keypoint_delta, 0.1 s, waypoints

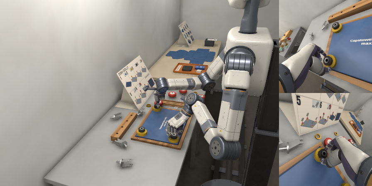R 90 791 1420, 1 100 0, -8 0 100, 19, tips 15 24 124, 15 71 125, 7 45 63, -10 42 56, -22 42 51. L 160 789 1080, 0 100 0, 96 0 29, 29, tips 15 -16 124, 15 -77 126, 6 -43 74, -10 -41 66, -21 -39 59. Base. Camera 847, -2 44 90, 100 4 0

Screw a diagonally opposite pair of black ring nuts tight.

R497500498498500514498500486t500500500i500500500m500500500r501500500l501499501 L498504500478500492522500508t500487500i500513500m500500500r500500499l500500500
